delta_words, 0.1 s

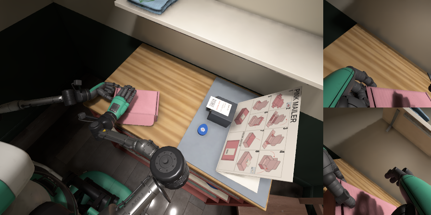R -145 701 425, 22 81 54, 33 -58 74, 96, tips 13 -38 105, 21 130 107, 4 130 108, -12 130 104, -31 124 84. L -188 718 490, 93 34 -15, -10 -14 -99, 50, tips 19 -3 124, 15 -92 125, 7 -44 74, -10 -40 66, -21 -39 59. Base. Camera 1640, 5 87 50, 100 -6 0

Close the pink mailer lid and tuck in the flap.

R right 4 down 5 away 13 tipaway 2 cw 1 tipright 1t506503504i500500500m499500500r500500500l500500500 L right 1 down 10 near 1 tipleft 1 open 3t482503497i500502500r500500500l500500500 B500500500
